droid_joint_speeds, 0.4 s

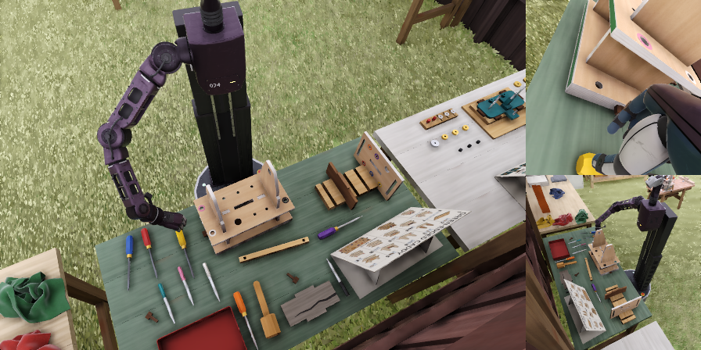R joints 39 52 -74 62 124 -48 -98, 432 -282 65, 0 3 -100, 24 97 3, 15, tips 13 20 104, 13 58 105, 5 36 62, -8 34 55, -18 33 50. Torso joints 872. Base. Camera 976 -95 1300, -48 13 -87, 25 97 1

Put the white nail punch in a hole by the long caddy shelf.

[0.00, -0.06, 0.03, -0.17, 0.05, -0.09, -0.10, 0.82, 0.000, 0.000, 0.000, 0.000, 0.000, 0.000, 0.000, 0.000, 0.000, 0.000, 0.000, 0.000, 0.000, 0.000, 0.000, 0.000, 0.029, -0.056, 0.138]
